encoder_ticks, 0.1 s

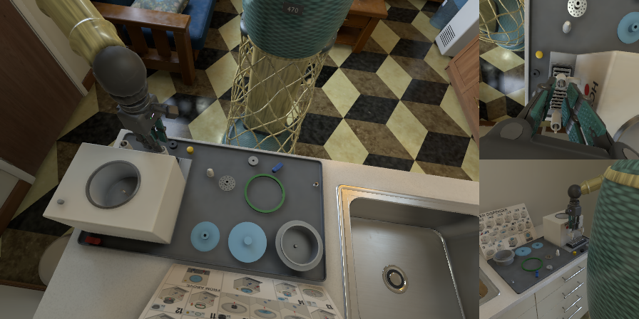R joints 114 56 55 118 95 71 -29, 644 -277 171, 0 0 -100, 100 -6 0, 22. Torso joints 812. Base. Camera 919 -3 708, -46 -6 -88, -24 97 6
3345,2687,2670,3392,3127,2853,1715,22,812,0,0,2048

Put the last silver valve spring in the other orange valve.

3334,2653,2690,3400,3130,2852,1758,26,812,0,0,2048
